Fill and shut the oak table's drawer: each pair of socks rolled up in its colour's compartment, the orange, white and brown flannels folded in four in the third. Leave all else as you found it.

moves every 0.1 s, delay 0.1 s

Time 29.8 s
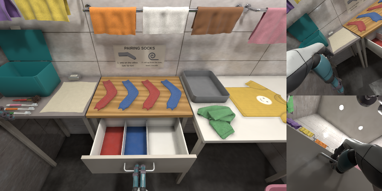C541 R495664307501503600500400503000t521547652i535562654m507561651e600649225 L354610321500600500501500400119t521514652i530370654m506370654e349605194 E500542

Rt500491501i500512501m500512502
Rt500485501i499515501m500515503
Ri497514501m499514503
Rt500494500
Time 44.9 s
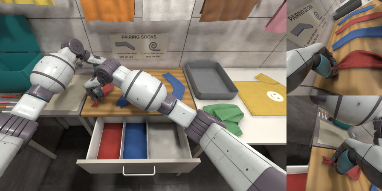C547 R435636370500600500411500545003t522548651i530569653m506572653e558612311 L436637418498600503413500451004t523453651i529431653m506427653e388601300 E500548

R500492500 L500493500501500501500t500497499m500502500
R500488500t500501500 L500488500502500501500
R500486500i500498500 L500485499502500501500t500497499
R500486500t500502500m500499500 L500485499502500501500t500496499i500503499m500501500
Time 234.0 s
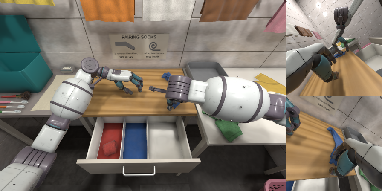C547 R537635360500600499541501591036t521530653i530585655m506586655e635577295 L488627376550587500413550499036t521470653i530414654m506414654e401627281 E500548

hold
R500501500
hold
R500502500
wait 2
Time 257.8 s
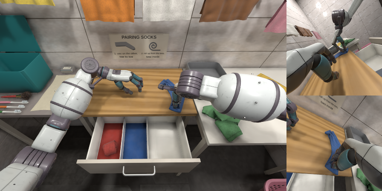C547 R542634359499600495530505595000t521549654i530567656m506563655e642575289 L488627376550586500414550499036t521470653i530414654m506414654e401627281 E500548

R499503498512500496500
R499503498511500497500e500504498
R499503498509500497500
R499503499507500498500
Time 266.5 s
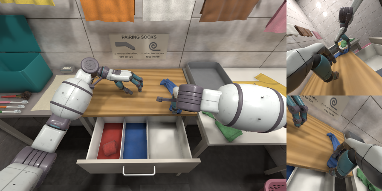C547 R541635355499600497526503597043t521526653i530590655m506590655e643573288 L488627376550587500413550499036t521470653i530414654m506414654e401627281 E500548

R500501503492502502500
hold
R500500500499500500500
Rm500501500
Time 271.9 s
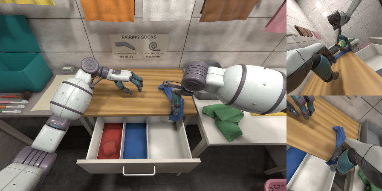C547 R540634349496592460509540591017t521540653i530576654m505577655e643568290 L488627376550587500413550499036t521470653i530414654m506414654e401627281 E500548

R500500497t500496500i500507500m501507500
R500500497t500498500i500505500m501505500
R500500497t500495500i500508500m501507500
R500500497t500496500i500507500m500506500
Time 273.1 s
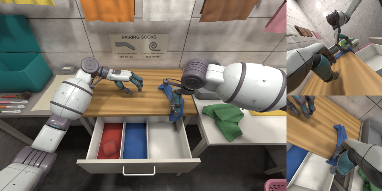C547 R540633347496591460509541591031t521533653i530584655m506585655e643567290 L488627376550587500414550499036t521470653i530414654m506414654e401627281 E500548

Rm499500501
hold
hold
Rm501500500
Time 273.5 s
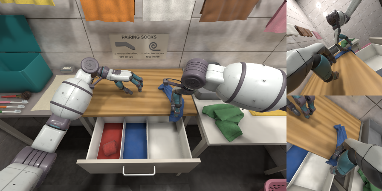C547 R540633347496591460509540591030t521533653i530584655m505584655e643567290 L488627376550587500414550499036t521470653i530414654m506414654e401627281 E500548

Ri500501500
hold
hold
hold
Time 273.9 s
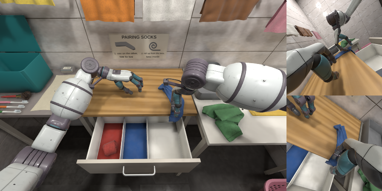C547 R540633347496591460509541591030t521533653i530583655m506584655e643567290 L488627376550587500413550499036t521470653i530414654m506414654e401627281 E500548

hold
Rm499500500
Rt500498500i499503500m499501500
R500501499503500500500t500496500i499505500m499504500
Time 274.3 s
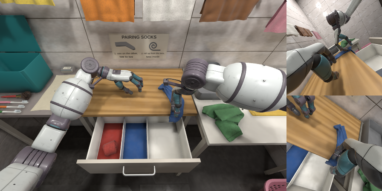C547 R540633347496591460509541591030t521533653i530583655m506583655e643567290 L488627376550587500413550499036t521470653i530414654m506414654e401627281 E500548

R500501497506501499500t501499500i500504500m500503500
R500501497508501499500t501496500i500507500m500506500
R500502498508501499500t500499500i500505500
R500502498508501499500t500495500i500508500m500507500
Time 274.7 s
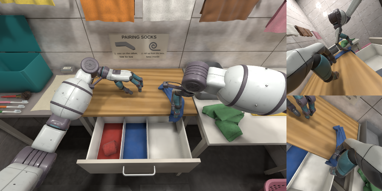C547 R540633347496595468511532594037t521529653i529587654m505587654e644568288 L488627376550586500414550499036t521470653i530414654m506414654e401627282 E500548

R500502499509501499500t500498500i500506500e503499496
R500502499509502499500t500495500i501509500m501508500
R500502499508502499500t500498500i501506501m501506501
R500503499509501499500t500495500i501508500m501508500
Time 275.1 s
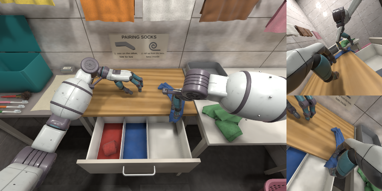C547 R540634347497598481513519597049t521525653i530594654m506594654e646568286 L488627376550586500414550499036t521470653i530414654m506414654e401627281 E500548

R499503499510501499500i500506501m500506501
R499504499511501499500t500494500i500508500m500508500
R500504500511501498500t500496500i500505500m500505501
R500505500511501498500t500494500i500506500m500507501
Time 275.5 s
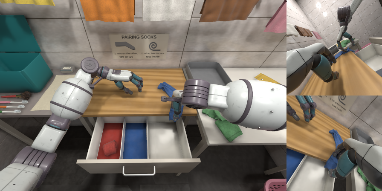C547 R540635347499600494515506599060t521521653i530601655m506600654e646571284 L488627376550586500414550499036t521470653i530414654m506414654e401627281 E500548

R499505500511501498500t500497500m500504501
R499505500511501499500t500495500i500505500m500506500
R499505501510501499500i500503500
R500504500506501499500i500501500m499503500e499504499
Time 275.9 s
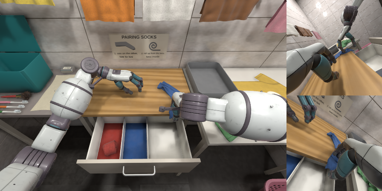C547 R540636348501600510516490598070t521516653i530607655m506606654e646575282 L488627376550586500414550499036t521470653i530414654m506414654e401627281 E500548

Ri500499500m499500500e499500501
R500501501501500500500i499497500
Ri500496500m500498500
R500500500i500496500m500498500
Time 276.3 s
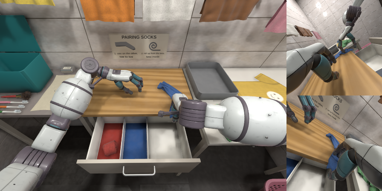C547 R540637348502599514517486598072t521514653i530606654m505606654e646575282 L488627376550587500413550499036t521470653i530414654m506414654e401627281 E500548

Ri500496500m500497501
hold
Rm500497500
R500501500500500500500t500498500i500500501m500499500
R500504499505500499500i500501500
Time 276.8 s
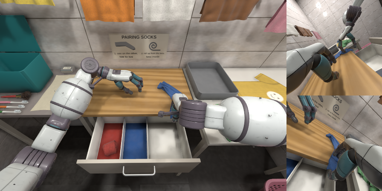C547 R540637348502599514517486598068t521514653i530602655m505603655e646575282 L488627376550587500413550499036t521470653i530414654m506414654e401627281 E500548

R500506498510500498500
R500507497513500498500
R500508497514501498500i500502500m501501500e497513496
R499508498514501498500t501499500m501502500
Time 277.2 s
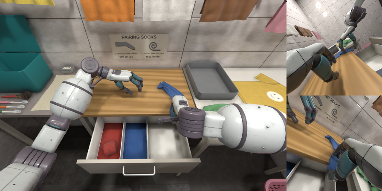C547 R540639348505596528516471595070t521512653i530603655m506603655e645580281 L488627376550586500414550499036t521470653i530414654m506414654e401627281 E500548

R499508498514500498500t501501500i500499500m500499500
R500507499512500498500i500499500
R500505500510500498500t500502500
R500504502509500498500m500499500
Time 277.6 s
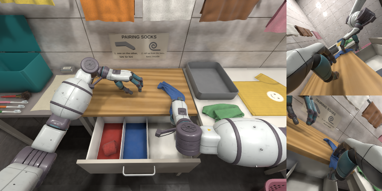C547 R540641348508589545515454587070t521513653i530603655m506604655e644585279 L488627376550587500413550499036t521470653i530414654m506414654e401627281 E500548

R501504502508500498500t500506500i500497500m500499500
R501503502508500499500t500503500m500497500
R500503502508500499500t500504500i500495500m500495500e497504500
R500501502503500500500t500503500i500495500m500495500
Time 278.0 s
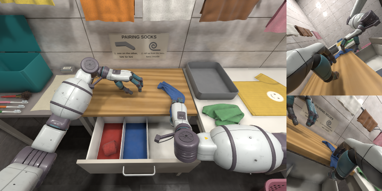C547 R540642349510582557514442581063t522517653i530601655m506601655e643588278 L488627376550587500413550499036t521470653i530414654m506414654e401627281 E500548

R500498503498500500500t500502500i500498500m500499500
R501497502494500501500t500507500i500496500m500498500
R501496502494500501500t500501500i500497500m500497500
R501496503494500501500t500503500i500495500m500495500
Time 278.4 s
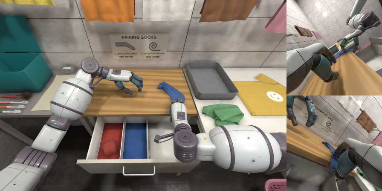C547 R541641350509585552514447584055t522522653i530596655m506598655e644586279 L488627376550586500414550499036t521470653i530414654m506414654e401627281 E500548

R500497503493500501500t500503500i500495500m500495500
R500496503490500502500t499500500i500499500m500499500
R500495503487500502500t500504500i500497500m500498500
R501495503486500503500t499500500i500498500e503484507
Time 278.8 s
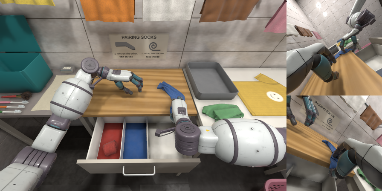C547 R541640351508590543515457589051t521523653i530594655m506595655e645582280 L488627376550587500414550499036t521470653i530414654m506414654e401627281 E500548

R501495504485500503500t500503500i500495500m500495500
R501495504485500503500t500501500i500499500m500499500
R501495504485500502500t500505499i500496499m500498499
R500497503490500502500t500502500i500498500m500497500
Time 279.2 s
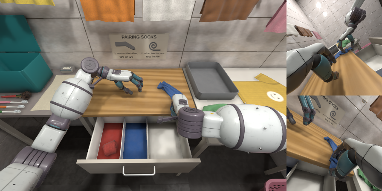C547 R541637351504597523517476596047t521525653i530591655m506593655e646576283 L488627376550587500413550499036t521470653i530414654m506414654e401627281 E500548

Ri500498500m500499500
Rt500506499i500495499m500498500
Rt500500501i500499500m500498500
Rt500502500i500498500m500499500
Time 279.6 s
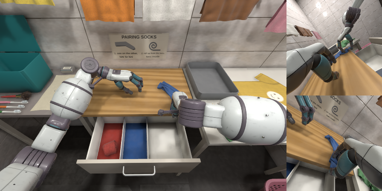C547 R541637352503598517517482597039t521530653i530588654m506591654e645575283 L488627376550587500413550499036t521470653i530414654m506414654e401627281 E500548

Rt500497501i500502501m500498501
Rt500498500
Rt500497500i500503500m500499500
R500502499501500500500t500497500i501504500m500501500
R500502498503500499500t500499500i501502500m500499500
R500503497503500499500t500497500i500504500m500503500
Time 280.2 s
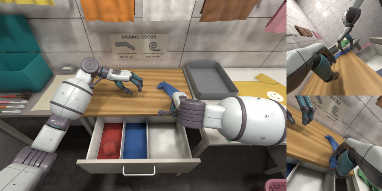C547 R541637351504598519517480597045t521526653i530591655m506591655e646576283 L488627376550587500413550499036t521470653i530414654m506414654e401627281 E500548

R500503497504500500500t500499500i500502500m500501500
R500503497504500500500t500496500i500505500m500505500
R500503497504500499500t500499500i500502500m500502500
R499503498503500499500t500496500i500505500m500505500
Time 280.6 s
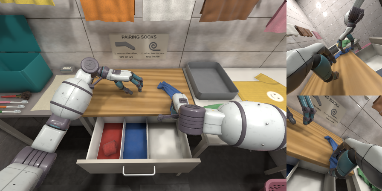C547 R540638350505597525516474595051t521523653i530595655m506595655e646577282 L488627376550586500414550499036t521470653i530414654m506414654e401627281 E500548

R499503498504500499500t500499500i500502500m500502500
R500504497505500499500t500495500i500505500m500505500
R500505497507500499500t500498500i500502500m500502500e499505498
R500505497508500499500t500495500i499505500m500505500
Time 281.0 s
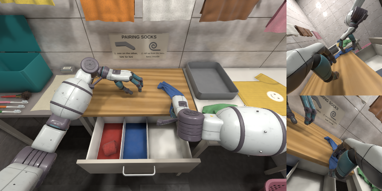C547 R540639349506595532516468593059t521520653i530599655m506599654e645579281 L488627376550586500414550499036t521470653i530414654m506414654e401627281 E500548

R499505497508500499500t501498500i499503500m500503500
R499505497508500499500t501495500i499506499m500506500
R499505497508500499500t500494500i500506499m500507500
R500504498505500499500t500495500i500503500
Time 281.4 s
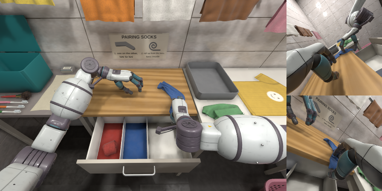C547 R540640348507590542515457589070t521515653i529605654m506605654e645583279 L488627376550587500413550499036t521470653i530414654m506414654e401627281 E500548

Ri501499501
hold
Rm500498500
Ri500498500m500497500
Rm500496501
hold
Rm500497500
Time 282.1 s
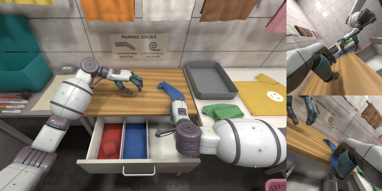C547 R540641348508590544515456588072t521512653i530604655m506605655e644584279 L488627376550587500413550499036t521470653i530414654m506414654e401627281 E500548

R500500500502500500500
R500498500506500499500
R500496500509500498500m500499500
R499495500510500498500e497505500
R500494501511500498500m500501500e497504501
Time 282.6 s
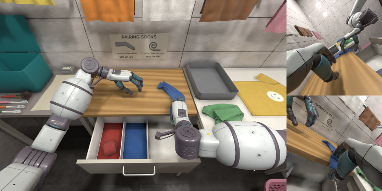C547 R540639349509585552514447584070t521512653i530603655m506603655e644586278 L488627376550587500413550499036t521470653i530414654m506414654e401627281 E500548

R500495501511500498500e497505500
R500496500509501499500t500502500i500498500m500498500
R500495500507501499500m500499500
R500497499505500499500t500501500i500499500
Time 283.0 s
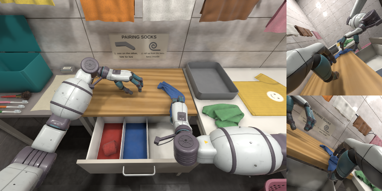C547 R540636349511576564513435575068t521513653i530602655m506602655e643588278 L488627376550587500413550499036t521470653i530414654m506414654e401627281 E500548

R500497499504500499500t500503500i500497500m500497500
R499496499503501499500t500504500i500495500m500495500
R499495500503501499500t500504500m500495500
R499495500504501500500t500504500i500495500m500495500
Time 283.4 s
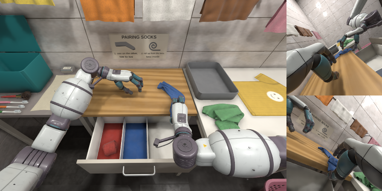C547 R540635349513573568513431571061t522517653i530598655m506598655e642589278 L488627376550587500413550499036t521470653i530414654m506414654e401627281 E500548

R499496499504501500500t500504500
R499497498503501499500t500504500i500495500m500496500
R498500496t500504500i500497500m500497500
R497503493t500504500i500496500m500496500
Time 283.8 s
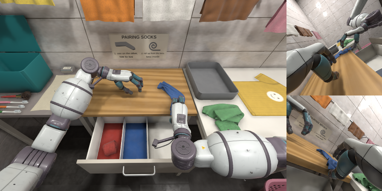C547 R540633349514570570513428568053t522520653i530593655m506594655e641591279 L488627376550587500413550499036t521470653i530414654m506414654e401627281 E500548

R497504492500501500500t500504500
R497504492t500504500i500496500m500496500e496504502
R497503493t499500500i500499500m500499500
R497502495t500505499i500496499m500498499
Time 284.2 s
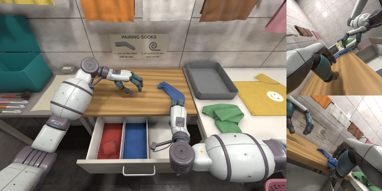C547 R538635345514570570514428568044t522525654i530589655m506589655e640593279 L488627376550587500413550499036t521470653i530414654m506414654e401627281 E500548

R499502497500501500500t500502500i500499500m500499500
Rt500503500i500497500m500499500
Rt500499500i500501500
Rt499500500
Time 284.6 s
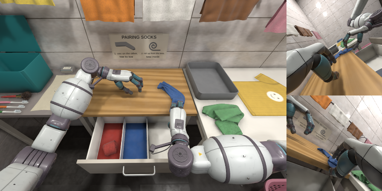C547 R538635344515570570514428568041t521527653i530588654m506588654e639593279 L488627376550587500413550499036t521470653i530414654m506414654e401627281 E500548

hold
Rt500501500
R499502499
R499506499
R499509498i500501500
R499510498t500504500i500498500m500499500
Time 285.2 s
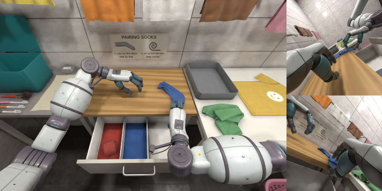C547 R538637344515570570514428568040t521528653i530588654m506588654e638595279 L488627376550587500413550499036t521470653i530414654m506414654e401627281 E500548

R499510498t500501500i500500501
R500509500i500501500
R500507501t500504499i500497499m500498499e499500502
R500506501t500501500i500497500m500498500
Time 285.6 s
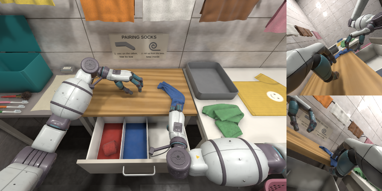C547 R538641344515570570514428568038t521529653i530588655m506587654e638596278 L488627376550587500413550499036t521470653i530414654m506414654e401627281 E500548

R500505501t500504500i500497500m500499500
Rt500507499i500495499m500498500
Rt500499500i500499500m500501500
Rm500499500
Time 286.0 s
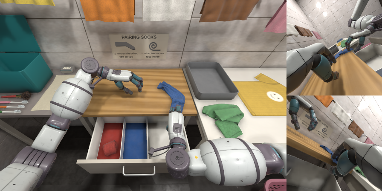C547 R537642344515569570514428568029t522535653i530584654m506586654e637596278 L488627376550587500413550499036t521470653i530414654m506414654e401627281 E500548

Ri500501501
Ri500501500
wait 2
R500500499t500501500i500499500
R500499499t500504500i500496500m500496500
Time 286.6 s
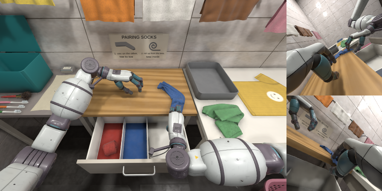C547 R537642344515569570514428568034t521531653i530586654m506586654e637596278 L488627376550587500413550499036t521470653i530414654m506414654e401627281 E500548

R500499499501500500500t500502500i500499500m500499500
R500499499t500506499i500496499m500498499
R500499499501500500500t500501500i500498500m500498500
R500498499t500503500i500496500m500496500
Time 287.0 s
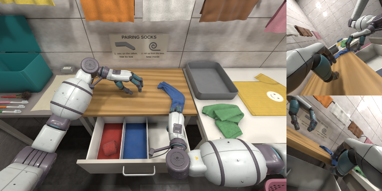C547 R538642343515569571514427567027t522535653i530582654m506583654e637597278 L488627376550587500413550499036t521470653i530414654m506414654e401627281 E500548

R500497500501500500500
R500496501t500503500i500496500m500496500
R500496501501500499500t500503500i500496500m500496500
R500496501i500496500m500496500
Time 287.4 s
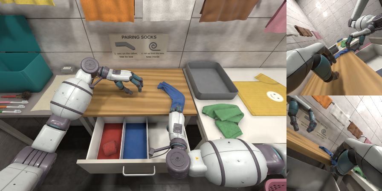C547 R538640344516568572514426566019t522538653i530577654m506578654e637596278 L488627376550587500413550499036t521470653i530414654m506414654e401627281 E500548

R500497501501500500500t500503500m500497500
Ri500498500m500499500
Rt500508498i500494498m500498499
Rt501513496i500491497m500496498
